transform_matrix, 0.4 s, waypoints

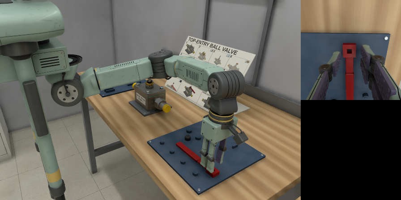R 514 -468 53, 0 1 -100, -100 -1 0, 37. Base. Camera 73 -834 534, 46 76 -46, 85 -52 0
matrix: 0.012 -1.000 0.000 0.514 -1.000 -0.012 0.006 -0.468 -0.006 0.000 -1.000 0.053; gripper: 0.037
base: 0.000 0.000 0.000

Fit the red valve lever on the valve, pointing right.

matrix: 0.016 -1.000 0.003 0.517 -0.999 -0.016 -0.028 -0.468 0.028 -0.003 -1.000 0.023
